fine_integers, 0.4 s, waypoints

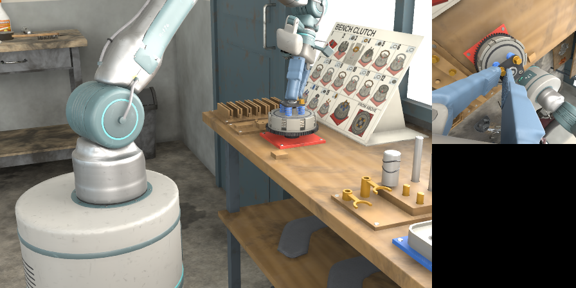R 561 65 105, -37 -22 -90, -78 -46 43, 8. Base. Camera -291 -1059 437, 46 83 -31, 87 -49 -3
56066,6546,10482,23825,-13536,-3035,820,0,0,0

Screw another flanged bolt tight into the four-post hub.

56098,6620,9662,21663,-17319,-3928,14,-3,1,0
